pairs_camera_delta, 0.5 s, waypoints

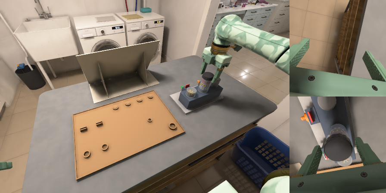R 307 -100 620, 0 72 69, 40 63 -66, 68. L -493 239 393, -18 38 91, 91 -29 30, 110. Base. Head -25 44. Camera 525, 0 -72 -70

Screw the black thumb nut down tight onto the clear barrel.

R: position x=-6 y=-22 z=-61 rotation rx=-0.5 ry=-6.2 rz=-6.0 | L: position x=+0 y=+0 z=+0 | base forward=+0 left=+0 turn_left=+0.0
